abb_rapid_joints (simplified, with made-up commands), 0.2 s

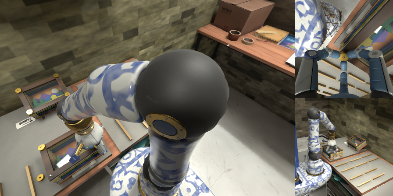R joints -13 -6 13 138 2 47 15, 299 119 99, 0 0 -100, 99 16 0, 19, tips 0 -18 132, 15 8 132, -15 9 131. Torso joints 544. Base. Camera 0 103 664, 50 -40 -77, -63 -78 0
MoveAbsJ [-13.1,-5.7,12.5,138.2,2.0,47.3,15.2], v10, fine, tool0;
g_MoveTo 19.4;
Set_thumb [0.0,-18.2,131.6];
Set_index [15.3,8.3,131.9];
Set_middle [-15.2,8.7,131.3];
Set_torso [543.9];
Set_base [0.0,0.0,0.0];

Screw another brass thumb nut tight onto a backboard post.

MoveAbsJ [-11.0,-5.7,14.6,138.3,2.1,47.1,42.2], v50, fine, tool0;
g_MoveTo 4.6;
Set_thumb [0.0,-14.4,129.4];
Set_index [9.4,5.2,128.6];
Set_middle [-9.4,5.2,128.1];
